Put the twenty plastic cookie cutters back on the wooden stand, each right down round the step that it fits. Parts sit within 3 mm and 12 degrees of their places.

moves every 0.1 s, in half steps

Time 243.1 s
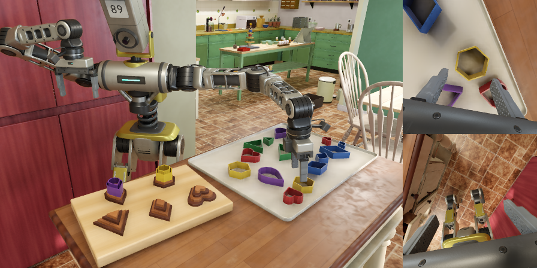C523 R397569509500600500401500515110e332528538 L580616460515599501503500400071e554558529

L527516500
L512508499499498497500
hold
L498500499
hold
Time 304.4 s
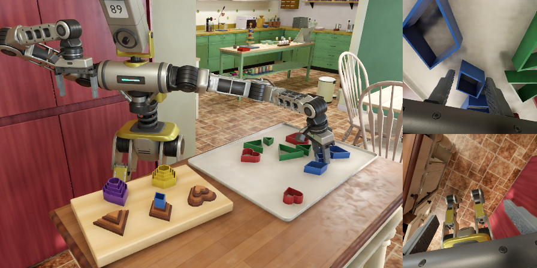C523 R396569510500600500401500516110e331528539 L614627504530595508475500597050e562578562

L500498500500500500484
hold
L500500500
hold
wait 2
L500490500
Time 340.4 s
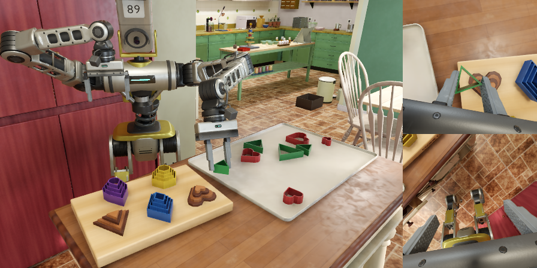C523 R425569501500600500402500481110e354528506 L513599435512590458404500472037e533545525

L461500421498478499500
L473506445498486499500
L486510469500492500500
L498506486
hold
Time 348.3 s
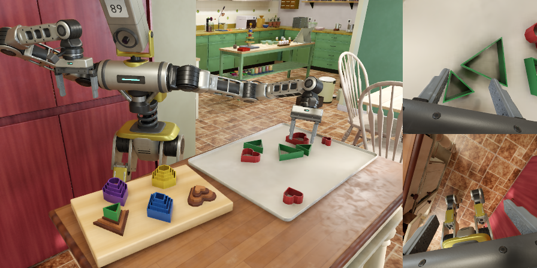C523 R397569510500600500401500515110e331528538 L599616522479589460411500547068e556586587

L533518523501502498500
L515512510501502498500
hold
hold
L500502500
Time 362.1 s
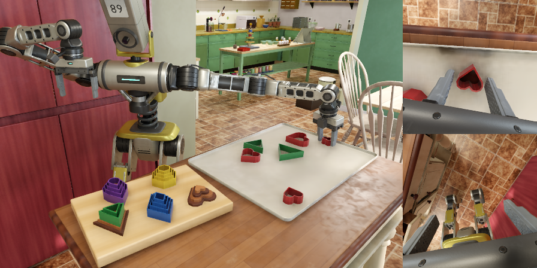C523 R396569510500600500401500515110e331528538 L633627543515598509552499415052e562575574

L500500500
hold
hold
L500500500500500500496
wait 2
L500490500
L500478500
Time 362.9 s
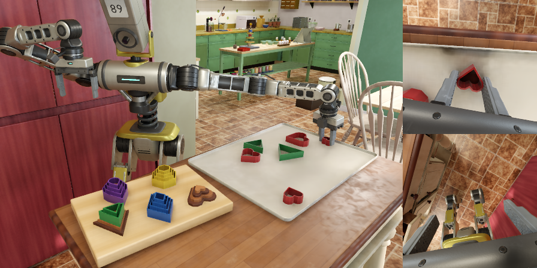C523 R397569510500600500401500515110e331528538 L633626543515598508552499415040e562575574

L500458500
L496446498502502501500
L486450489500514500500
L473462478500528500500
L464476474500536500500
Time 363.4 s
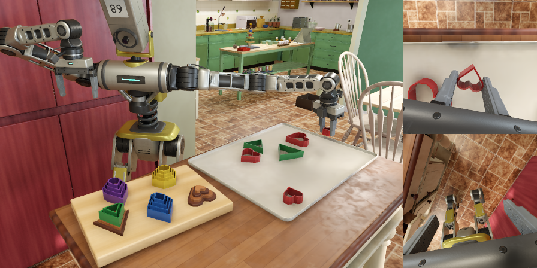C523 R396569510500600500401500515110e331528538 L630615540516598507543499410040e562573576

L462484468500540500500
L462492468502540501500e494514517
L460494467499540502500
L460496467499540502500
L461496470500540500500
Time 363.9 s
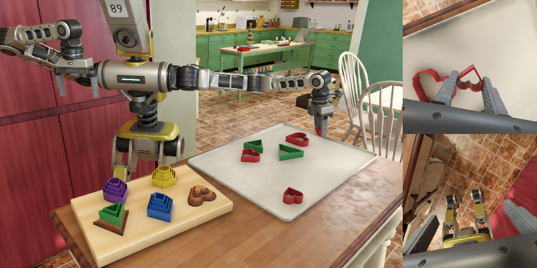C523 R397569510500600500401500515110e331528538 L620612532518598501507499400040e560575581

L461496470500540500500
L459498469500540500500
L459498469502538501500
L460496467501538503500
L462496468499540502500
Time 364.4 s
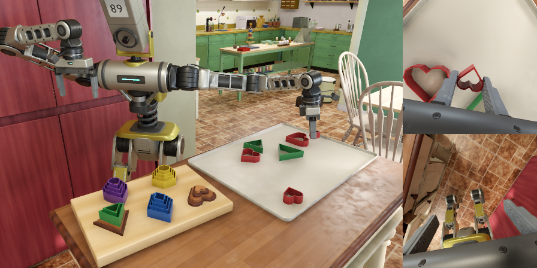C523 R396569510500600500401500515110e331528538 L609611524517598495471500404040e560576583

L462496468500540500500
L462496468500540500500
L460496467499540502500e500508496
L460496467500540500500
L460496467500540500500
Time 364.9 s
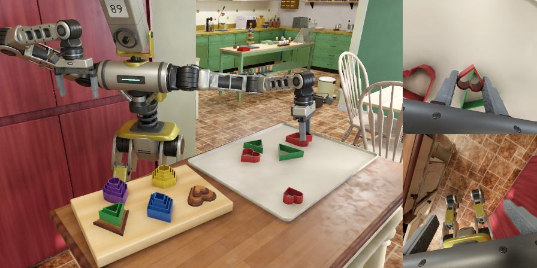C523 R397569510500600500401500515110e331528538 L599610515514598489438500421040e560577583

L459498469500540500500
L461498470499540502500
L462496468500540500500
L462496468500540500500
L460496467500540500500
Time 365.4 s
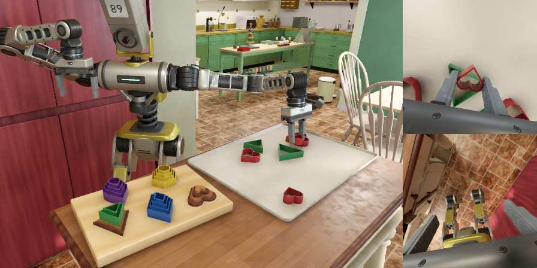C523 R397569510500600500401500515110e331528538 L588609507509598485414500449040e561575580

L460496467499538502500
L461496470500538500500e503504479
L461496470500540500500e503502479
L462496468500540500500
L460498467500540500500
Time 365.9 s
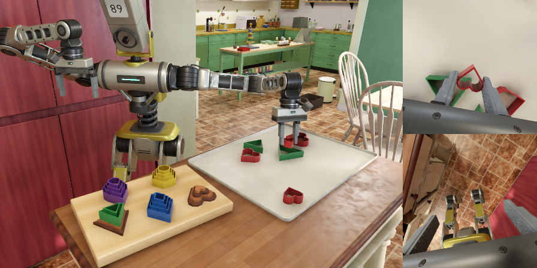C523 R397569510500600500401500515110e331528538 L578608498503598483401500484040e562575575

L460498467500540500500
L461496470500540500500
L461496470499540502500
L460496467499540502500
L462498468500538500500
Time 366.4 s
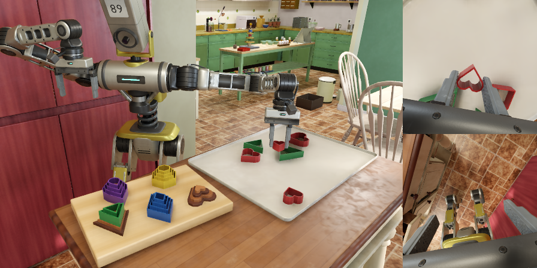C523 R397569510500600500401500515110e331528538 L567607490496598483402500521040e562572569

L462496468500538500500
L461496470500540500500
L459496469500540500500
L460496467500540500500
L460496467500540500500
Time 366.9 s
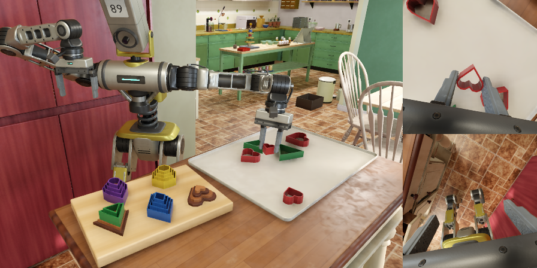C523 R396569510500600500401500515110e331528538 L557606481490598486416500555040e563568560

L461496470500540500500
L461496470500540500500
L462496468498540499500
L460498467500538500500
L460498467500538500500
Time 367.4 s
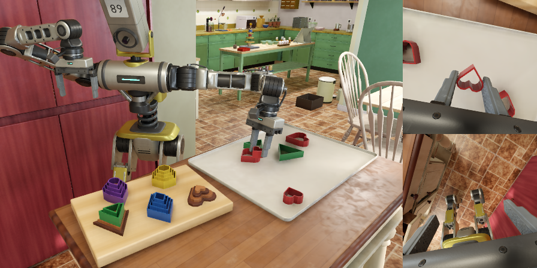C523 R396569510500600500401500515110e331528538 L546605473486599490442500581040e561565549

L461496470500540500500
L461496470499540502500
L462496468500540500500
L460496467498540499500e482482456
L460496467498540499500
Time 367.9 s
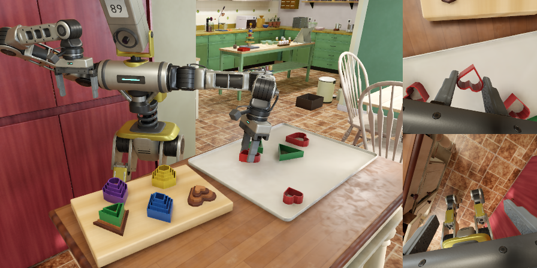C523 R397569510500600500401500515110e331528538 L536605465483599496476500597040e558562537

L462494468500538500500
L461498470500538500500
L459496469500540500500
L459496469500540500500
L462496468500540500500
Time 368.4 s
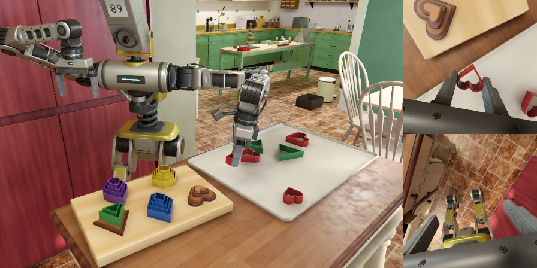C523 R397569510500600500401500515110e331528538 L525604456483599502512500599040e551558525

L462498468500540500500
L460498467500540500500
L460496467498538499500e463486458
L461496470498538499500
L461496470500540500500
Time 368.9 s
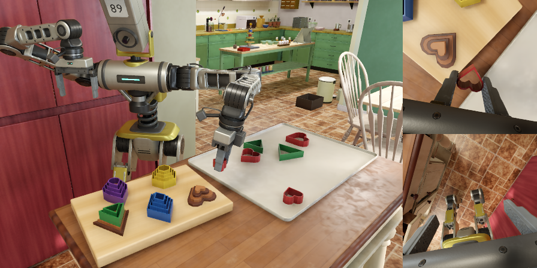C523 R396569510500600500401500515110e331528538 L515603448485599508547500588040e541556513

L462500468500540500500
L460502467500540500500
L461506470500538500500
L463508471500536500500
L470512474500532500500
